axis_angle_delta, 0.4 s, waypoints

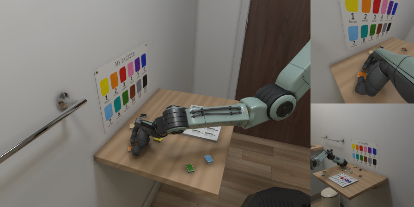R 781 195 815, 49 19 -85, 37 -93 0, 15, tips 22 32 129, 23 80 130, 8 52 90, -14 48 80. Base. Camera 531 823 1375, 21 -85 -48, -98 -22 -3

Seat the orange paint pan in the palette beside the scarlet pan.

position: 0.0 0.0 -0.6; rotation: 0.33 -0.80 0.50 0.1; gripper: 0.8; thumb: 0.0 0.4 0.0; index: 0.1 -0.8 0.0; middle: 0.0 0.0 0.0; ring: 0.0 0.1 -0.1
base: 0.0 0.0 0.0
